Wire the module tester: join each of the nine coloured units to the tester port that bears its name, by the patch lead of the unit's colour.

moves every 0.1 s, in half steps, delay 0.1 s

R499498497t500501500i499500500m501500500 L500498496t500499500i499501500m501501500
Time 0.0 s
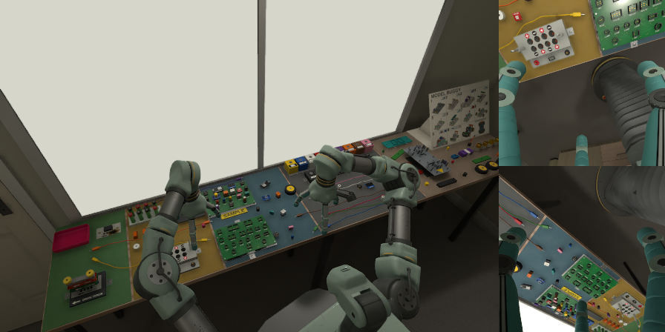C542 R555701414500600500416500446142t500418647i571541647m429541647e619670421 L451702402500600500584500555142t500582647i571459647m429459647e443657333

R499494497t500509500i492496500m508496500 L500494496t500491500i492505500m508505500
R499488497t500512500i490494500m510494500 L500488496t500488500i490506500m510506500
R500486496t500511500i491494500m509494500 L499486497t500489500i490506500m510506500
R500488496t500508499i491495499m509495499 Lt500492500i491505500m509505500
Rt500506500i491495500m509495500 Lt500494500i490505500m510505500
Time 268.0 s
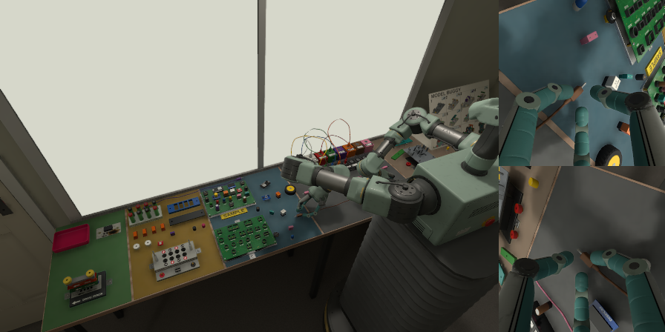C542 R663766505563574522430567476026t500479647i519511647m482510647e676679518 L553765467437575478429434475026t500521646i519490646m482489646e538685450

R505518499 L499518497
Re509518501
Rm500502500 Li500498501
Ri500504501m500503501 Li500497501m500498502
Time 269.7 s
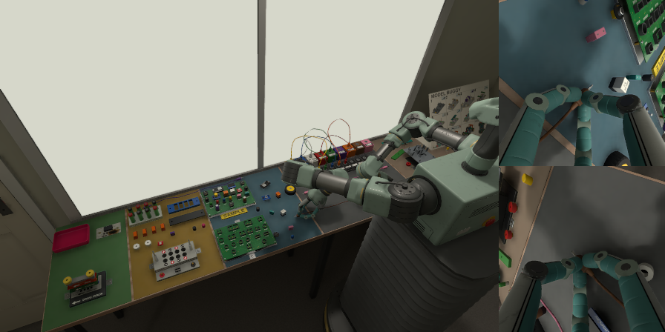C542 R664769506563574522430567476005t500492643i511503645m489503645e676683518 L553769467437575478429433476004t500508643i511497645m489497645e539688449

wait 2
R503496499 L501496498i483504491
R503486499498500503500 L503486499501502498500
R501474498498500508500m517496490 L504474498503502495500
R499456497495500511500t500505497i482496490 L505456499503500490500t500496498m518504490
R498446496496500514500m518496490 L507444500506500487500
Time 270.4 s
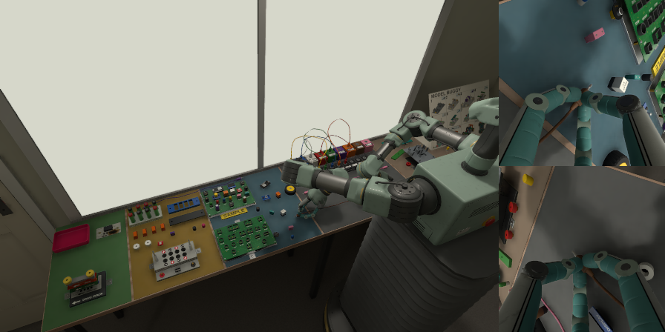C542 R664768506562575522429566475004t500493643i511503645m489503645e677682518 L553768467438575479429434476003t500507643i511497645m489497645e538687449

R499444497496500514500t500504498 L507442500506500487500
R498452496495500511500 L507450500505500489500i482504490
R501468498 L504468500
R501482498
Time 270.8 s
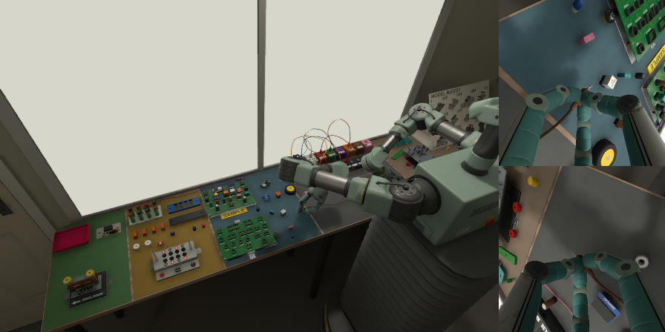C542 R663760505556580520424560474004t500493643i511503645m489503645e681674521 L554760467443580481424440474003t500507642i511497645m489497645e534680445

L503492499
Ri481496490m518496490 Li482503490
Lt500497499m519504490
hold
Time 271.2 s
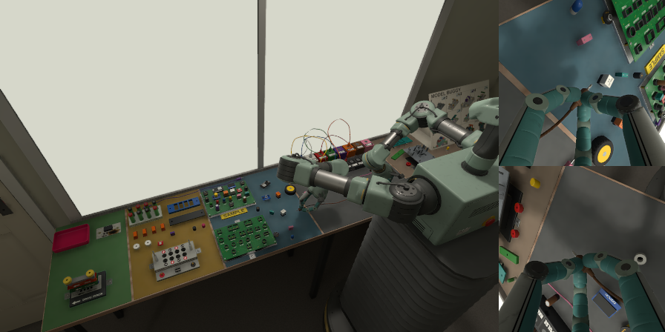C542 R663758505556581519424559473004t500493643i511503645m489503645e682672521 L554758467444581481423441474003t500507642i511497645m489497645e534679445

R503490499501502503500 L504490500501500498500
R502476501502504508500i481496489 L505476503503498495500m519504489
R502450508503508514500t500503499m519497490 L509452508508494491500i481503490
R501420514505514522500e556438515 L514424511514490485500e480454471
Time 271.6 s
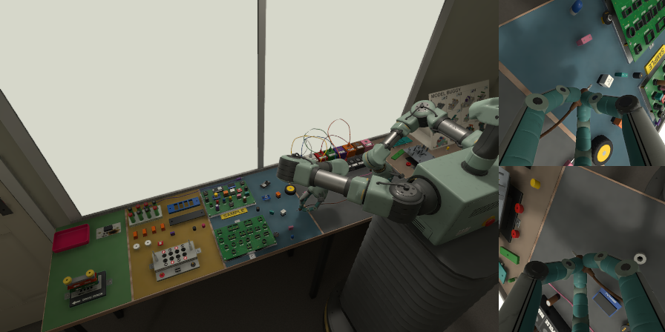C542 R663757505555581519423558474004t500494643i511503645m489504645e683671521 L554757467445582481423442473003t500506643i511496645m489497645e534678444

R501404526506518529500 L528406524520486479500e482444475
R501404540506522536500i480497489 L548402541524482475500t500498499e489448484
R500422558507524542500 L570418559527480472500m520503489e501458505
R499444574507526542500t500502499 L588440574528480470500
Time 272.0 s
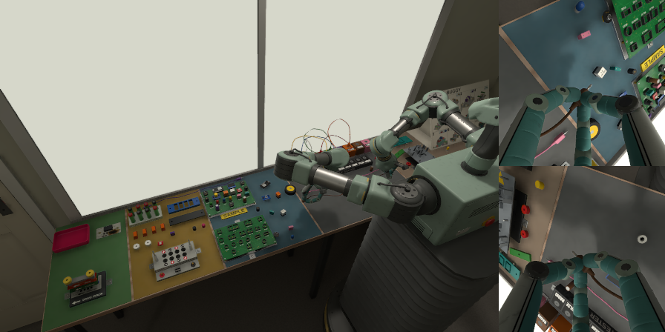C542 R662744509544588518413547483004t500494643i511504645m489504645e694661524 L558745471455588486420453463003t500506643i511496645m489497645e531670441

R498462585508526545500i481497490 L598460585527480467500
R497472587509526543500 L605470589529480468500m519503489
R495474588509524543500 L605474589529480468500t500499499
R495474586509524543500i480497489 L606474588529480468500
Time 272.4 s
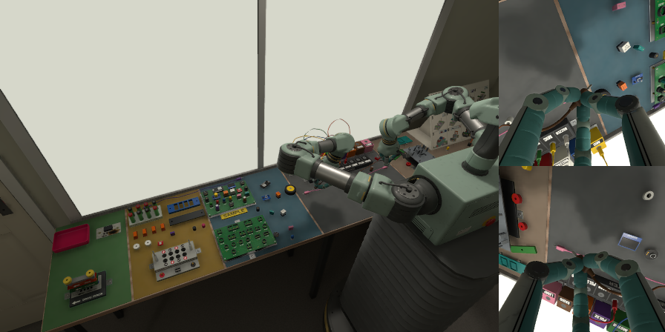C542 R661737522524596516403525498004t500494643i511504645m489504645e712659525 L573737484472596496419474448003t500506643i511496645m489496645e534666446

R497474587509524543500t500501499 L604474587529480468500i481503490e535522550
R497476587508526545500e558524493 L606474588529480468500t500499500e536530548
R498476588508526545500e572542490 L606476588529480468500
R497474587508526545500 L605476589529480468500
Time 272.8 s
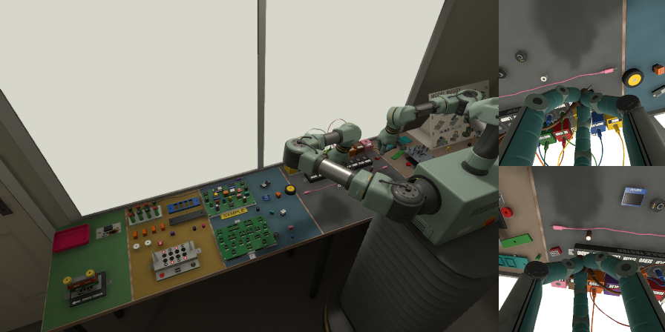C542 R659733536503598519401501513004t500493643i511504645m489504645e727662524 L591733499489599509423497437004t500507643i511496645m489496645e540668454

R497476587508526545500t500501500 L604478587529480468500
R495476586511526544500m519497489 L604476587529482468500i481503489
R495476586511526544500 L604476587529480468500m520503489
R493476585511524544500 L603476586529480468500
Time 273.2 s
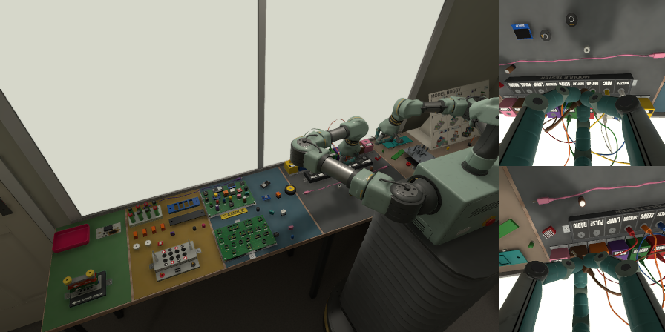C542 R658729551482595524407476527004t500493643i511504645m489504645e737669522 L608730514505597524432521430004t500507643i511496645m489496645e547673462

R493476585509524543500 L604478587529480468500
R493478585509524543500 L604476587530480469500t500500501
R489496580509526543500 L595486583530480469500
R484524572509526543500m520497489 L578502580531480468500
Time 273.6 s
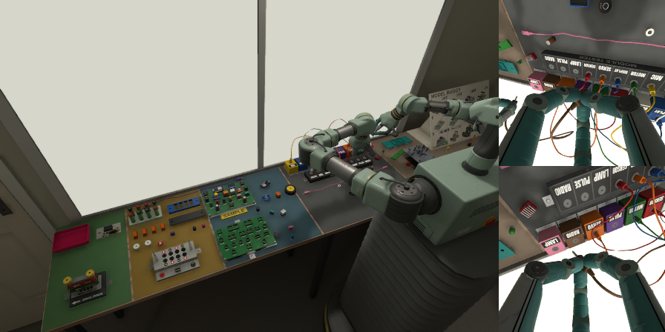C542 R656726566464587533420453537004t500493643i511504645m489504645e743674520 L626726530518590540446543427004t500507643i511496645m489496645e556678469

R481558559508524540500t500500499 L549528570529480468500
R475584546508522537500t500499500 L519554561528482470500t500500499i480502489
R473594533507518530500 L495572546524484475500
R475590522505512522500 L485576536518490483500
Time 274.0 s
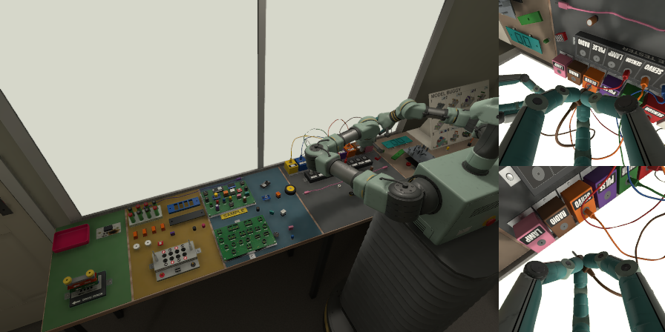C542 R654732578451576542439435545004t500493643i511504645m489504645e744685518 L637729543527579556463562430004t500507644i511496645m489496645e563690471

R479576515 L485570524511494490500
R482560510 L490556517t500501501
R487542506 L494540510
R492522502t500500501
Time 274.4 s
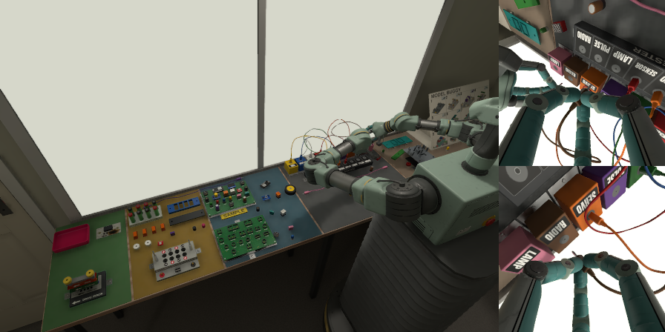C542 R650746582446570547447429546005t500493643i511504645m489504645e741696517 L635741549530572563472569434004t500507643i511496645m489496645e563703467

hold
hold
hold
Ri479497488
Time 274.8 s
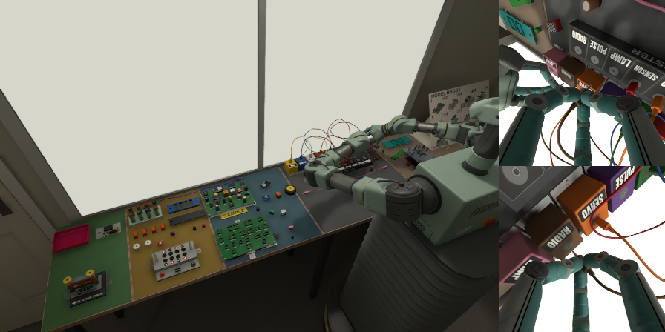C542 R649749582446570547448428546004t500493644i511504645m489504645e740697517 L635744550530572563472570434004t500508644i511496645m489496645e564705466

Rt500499500 L499498497
R498496496
R496496495 Lm521502488
Rt500499501
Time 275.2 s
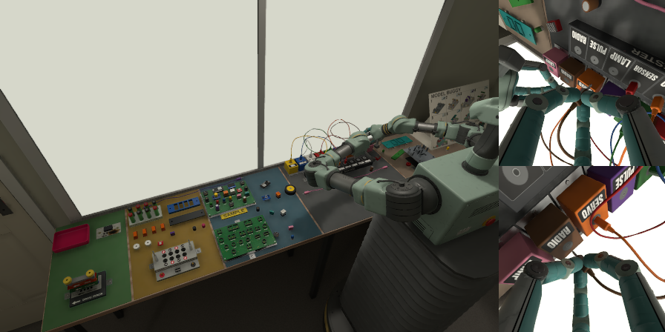C542 R649749582446570547447428546005t500492643i511504645m489504645e740697517 L635744550530572563472570434004t500508644i511496645m489496645e564705466

hold
hold
R500500493
R502504489
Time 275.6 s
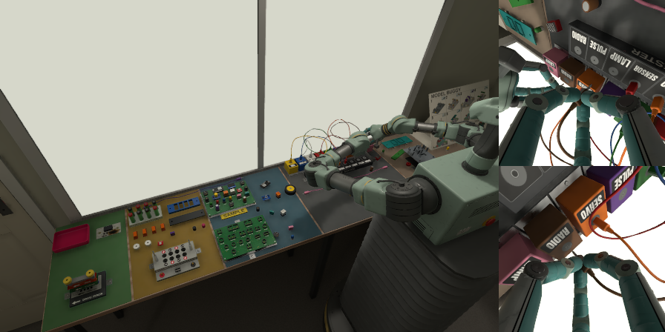C542 R649749582446570547447428546005t500492644i511504645m489504645e740697517 L635744550530572563472570434004t500508644i511496645m490496645e564705466

R503508488502502501500
R503508488
R500506493
R498504499
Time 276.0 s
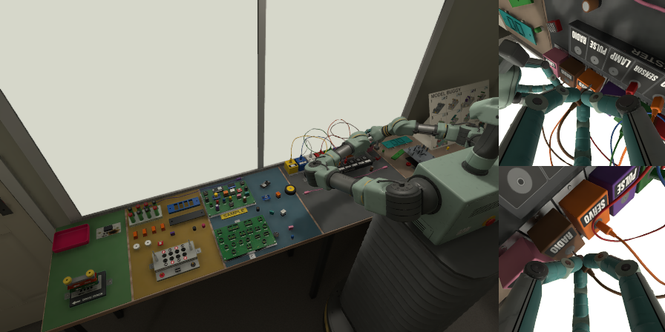C542 R649751581446569548448428546005t500492644i511504645m489504645e740699516 L635744550530572563472570434004t500508644i511496645m490496645e564705466

R498502503
R498504503
R497504501
R498508499 Lt500501501
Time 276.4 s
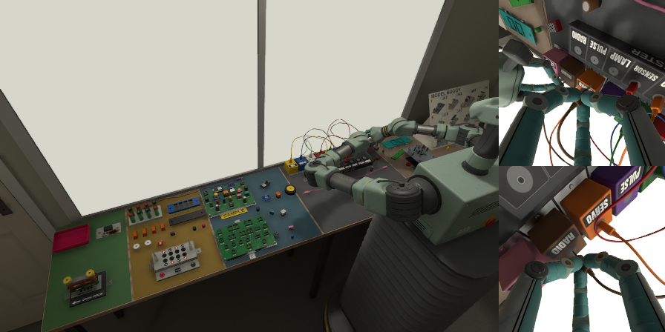C542 R649752582446569548448428546005t500492644i511504645m489504645e740699516 L635744550530572563472570434004t500508644i511496645m490496645e564705466

R498508496
R498510496
hold
hold
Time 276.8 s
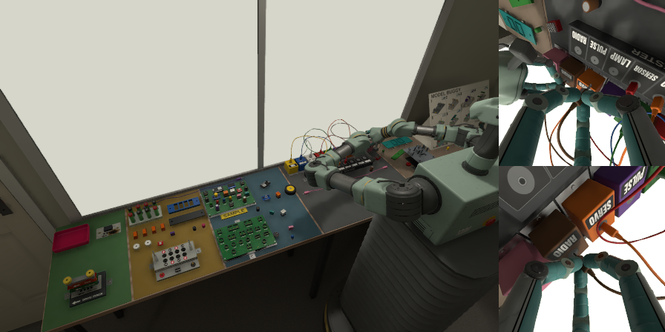C542 R649753582446569548448428546005t500492644i511504645m489504645e739700516 L635744550530572563472570434005t500508644i511496645m490496645e564705466

hold
hold
hold
R500506496t500503498i475495484m525494484
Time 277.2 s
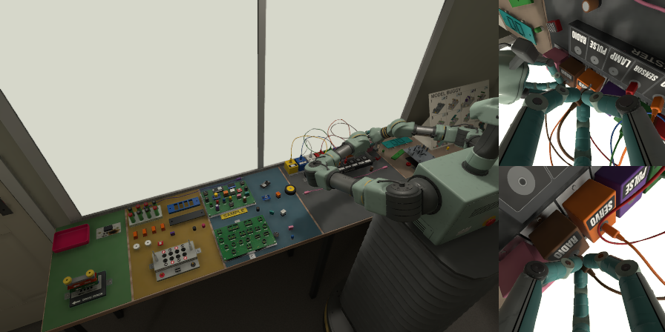C542 R649754582446569548448428546005t500492644i511504645m489504645e739700516 L635744550530572563472570434005t500508644i511496645m490496645e564705466

R500510496t500507496i471492479m529492479
R500514496i470492478m530491478
Rt500508496i469491477m531491477
R498506496i470492479m529492479
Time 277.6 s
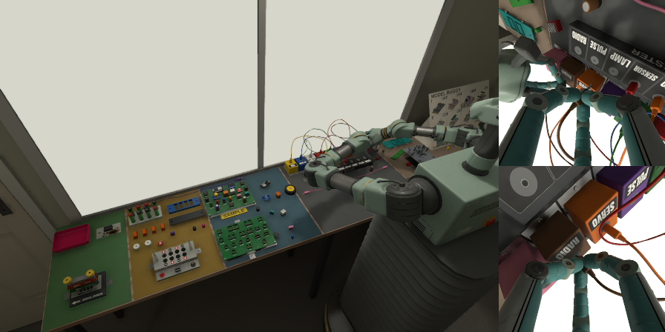C542 R649755582446569548449427546004t500493643i510504644m490504644e739701516 L635744549530572563472570434005t500508644i511496645m490496645e564705466

R498500496t500505497i478491485m523493485
Rt500501499i491498496m509497496
Rt500499500i501500500m499500500
Rt500498500i501502500m498501500
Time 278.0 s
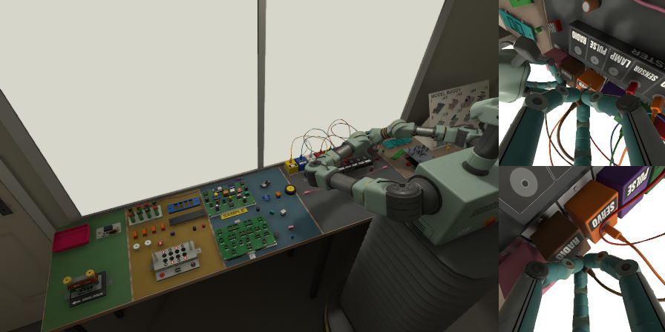C542 R649755582446569548449428546005t500493643i511504645m489504645e739701516 L635744550530572563472570434005t500508644i511496645m490496645e564705466

Rt500497500i502502500m498501500
hold
Lm520503489
hold
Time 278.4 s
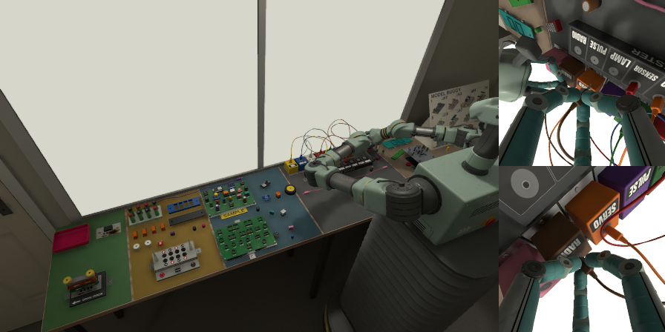C542 R649755582446569548448428546010t500490643i514506645m487506645e739701516 L635744550530572563472570434005t500508644i511496645m490496645e564705466

R498492496
R498480496i499499500
R497466498
R498464499
R499470497
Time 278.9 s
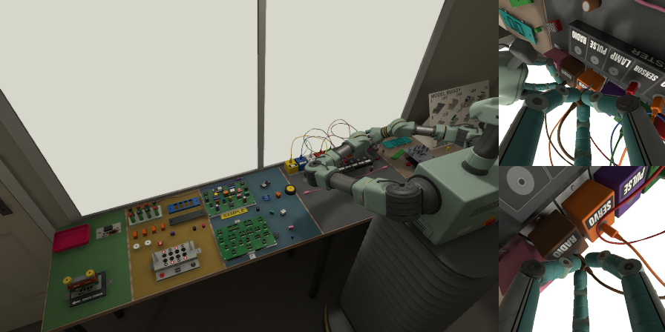C542 R649753582446569548448428546010t500490643i513505645m486506645e739700516 L635744550530572563472570434005t500508644i511496645m489496645e564705466

Rt500498501m501500500
hold
Rt500497501i501501500m500501500
Rt500499503i498502502m501501502
Ri498501502m502501502
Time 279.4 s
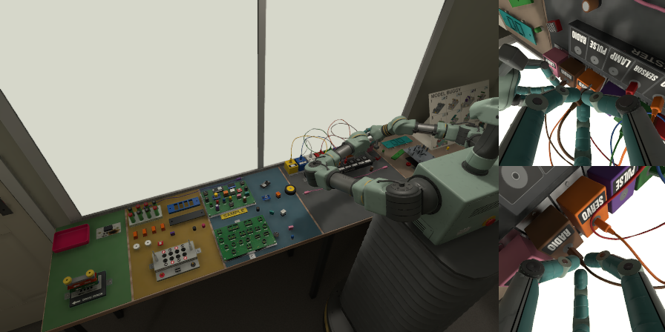C542 R649750582446569548448428546011t500488644i513505645m487506645e740699516 L635744550530572563472570434005t500508644i511496645m489496645e564705466

Rt500501502m502500501
Rt500504500i496498500m504498500
Rt500499500i495498500m505497500
Rt500499500i495498500
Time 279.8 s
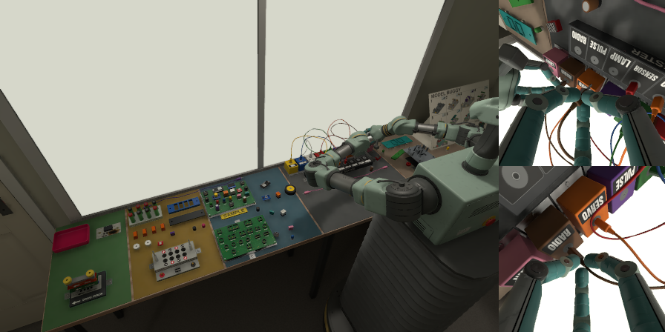C542 R649750582446569548448428546007t500489647i510506647m490506647e740699516 L635744550530572563472570434005t500508644i511496645m489496645e564705466

Ri497499500m505497500 Lt500500499
Rt500505498i494496496m506497496
Rt500515493i483490488m517490488 Lm520502489
Rt500522487i473485478m526485478
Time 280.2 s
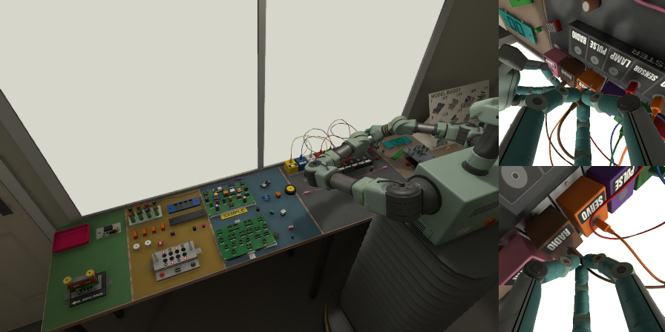C542 R649750582446569548448428546003t500490646i509504647m492504647e740698516 L635744550530572563472570434005t500509643i511496645m489496645e564705466

Rt500520488i472485478m527486478
R498502496t500514492i478489484m521489484 Lt500500501
R500506496t500513492i480489485m520489485
R501508494t500500502i502502501m498501501
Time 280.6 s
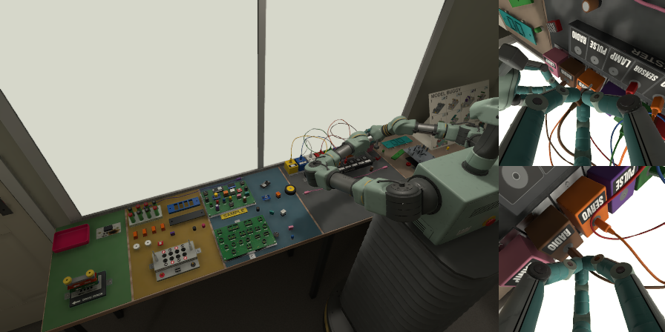C542 R649750582446569548448428546000t500494644i506503645m494503645e740699516 L635744550530572563472570434005t500509644i511496645m490496645e564705466

R505510491
R505516491t500501502m498501501
R504518493t500504500
R503526495t500504500
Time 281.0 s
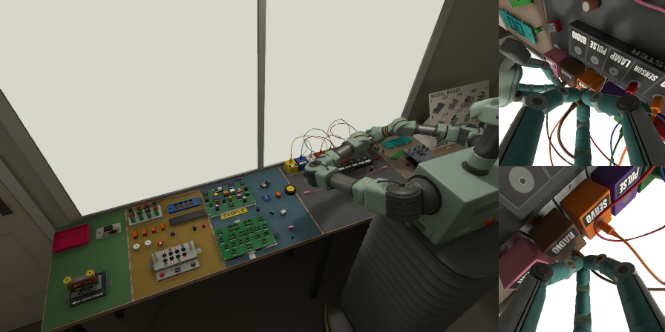C542 R649751581446569548448428546002t500494646i508506647m493507647e740699516 L635744550530572563472570434005t500509644i511496645m490496645e564705466

R501530494t500505500m499497500
R500528496t500502498i496495497m503493497
Rt500503497i493492496m506491496 Li480501489
R497498501500500500500t500500499i496494498m503492498
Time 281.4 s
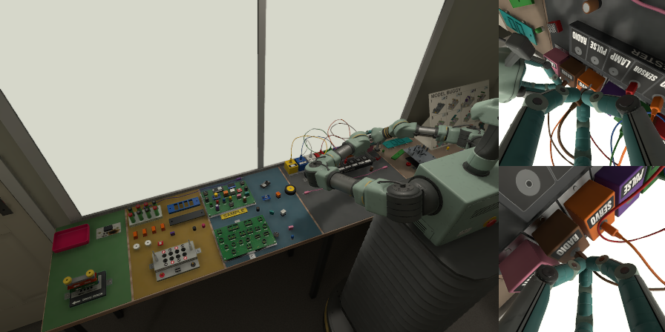C542 R650753581445568549449427545002t500498646i508509647m492510646e741701515 L635743549530572563472570434005t500509644i511496645m490496645e564705466

Rt500501499
Li480502489
Rm503495498
hold
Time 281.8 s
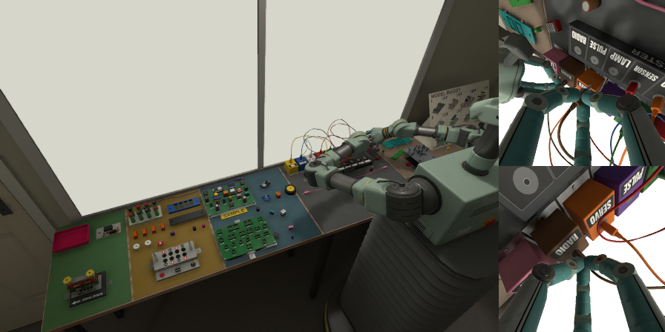C542 R650753581445568549449427545000t500495646i508506647m493506646e741701515 L635744550530572563472570434005t500508644i511496645m490496645e564705466

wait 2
Ri497497498
Rt500498500i500499499m500498499
R499502497t500490500i506502499m494502500 Lt500499500
R499500497t500485500i510504500m490504500
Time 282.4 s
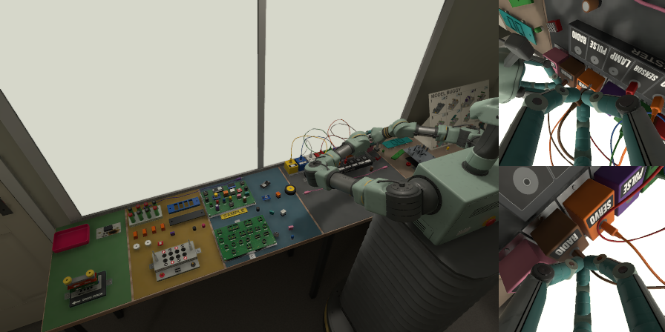C542 R650753581445568549449427545001t500494646i508506646m493506646e741701515 L635744550530572563472570434005t500508644i511496645m490496645e564705466

R499498497t500486501i510505501m489505501
R498492496i508504501m491504501
R498488496t500497500i503502500m496502500
R504484493m499500500
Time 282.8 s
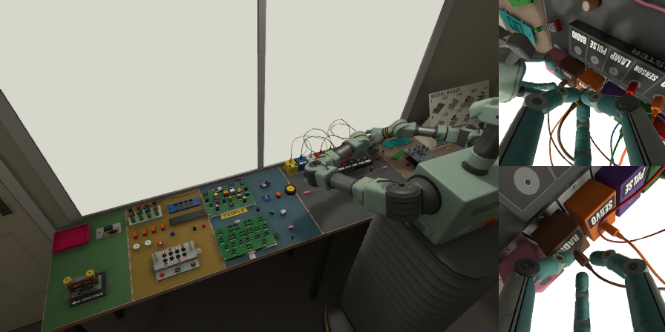C542 R650753581445568549449427545026t500479647i518510647m482511647e741701515 L635744550530572563472570434004t500508644i511496645m490496645e564705466

R510478487
R520468479
R525458473
R529450471
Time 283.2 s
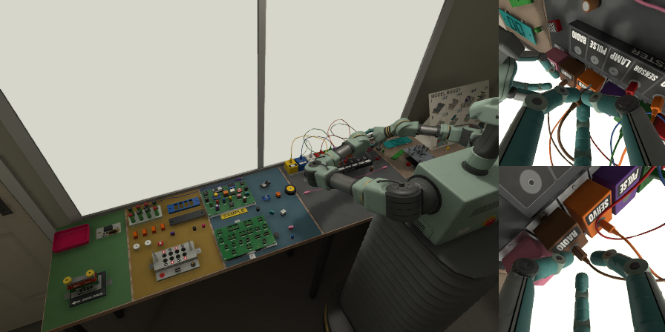C542 R652750580445568549449427545026t500479646i518511646m482511646e743700515 L635744550530572563472570434004t500508644i511496645m490496645e564705466

R529446471
R524450475
R517460480
R508476486
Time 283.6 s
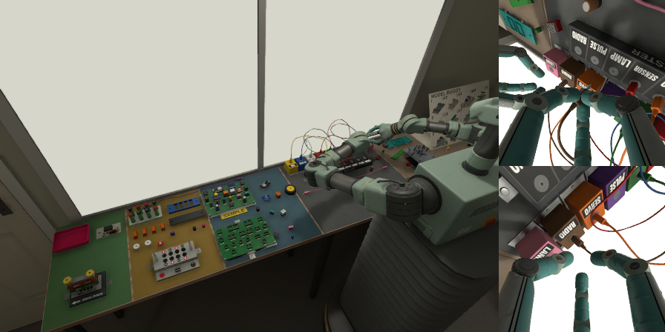C542 R657742576445568549449427545026t500479646i518511646m482511646e750696513 L635744550530572563472570434004t500508644i511496645m490496645e564705466

hold
R500494496
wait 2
R505494496 L509498501
R514490497 L522500506
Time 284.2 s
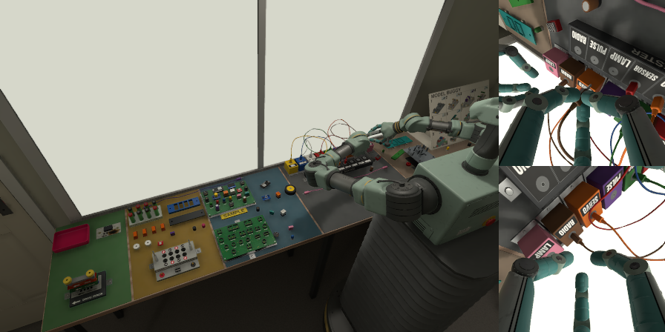C542 R657740575445568549449427545026t500479646i518511646m482511646e752694513 L635744550530572563472570434004t500508644i511496645m490496645e564705466

R528484496 L545504515500498500500
R540480496 L562508521
R551476496 L573514526
R559472496 L570520528502498501500
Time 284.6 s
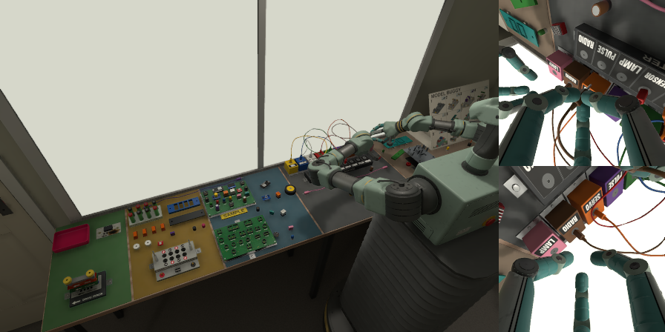C542 R661738574445568549449427545026t500479646i518511646m482511646e755693512 L640745552530572563472570434004t500508644i511496645m490496645e569706469

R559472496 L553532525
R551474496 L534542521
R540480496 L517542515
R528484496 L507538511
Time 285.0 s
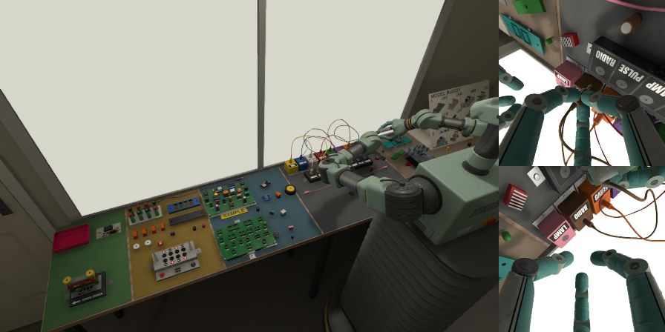C542 R671735574445568549449427545026t500479646i518511646m482511646e762689508 L650749557529572563472570434004t500508644i511496645m490496645e580709473

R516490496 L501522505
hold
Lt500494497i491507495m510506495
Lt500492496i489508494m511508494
